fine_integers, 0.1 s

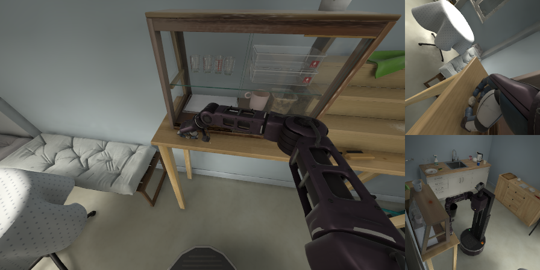R 568 62 999, 26 -1 -97, 16 99 3, 15, tips 14 20 90, 14 59 91, 5 36 62, -8 33 55, -18 32 50. Base. Head 0 45. Camera 133 -2 1451, 71 0 -71, 0 -100 0
56797,6249,99924,2412,28669,140,1535,1428,1982,9031,1412,5909,9143,530,3645,6241,-796,3329,5518,-1826,3230,4964,0,0,0,-12,7838

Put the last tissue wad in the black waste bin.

56796,6247,99941,2413,28669,143,799,1428,2475,9031,1413,5424,9143,520,3656,6175,-796,3331,5524,-1814,3230,4974,-7,1,3,-16,7839
